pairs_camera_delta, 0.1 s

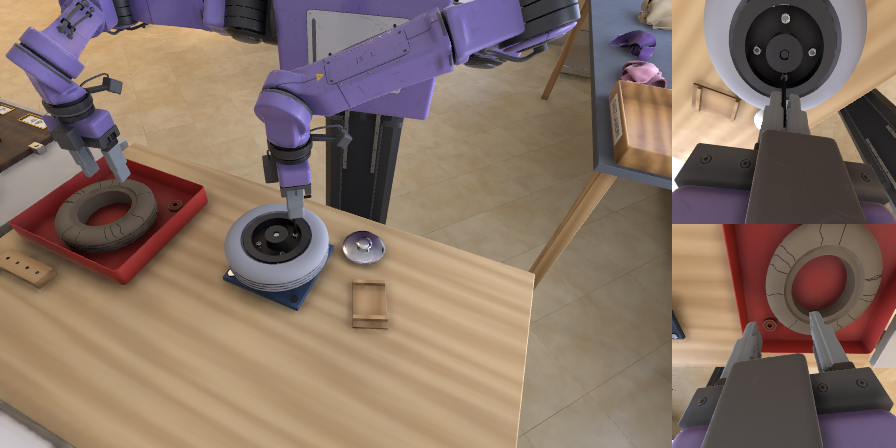R -438 -102 719, -2 68 73, -98 -17 13, 56. L -74 -29 689, -2 68 73, -20 -72 66, 8. Base. Camera 637, 2 -68 -73

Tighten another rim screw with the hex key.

R: position x=+0 y=+0 z=+0 | L: position x=-2 y=-2 z=+0 rotation rx=+0.7 ry=-27.8 rz=-30.1 grip=-8 | base forward=+0 left=+0 turn_left=+0.0
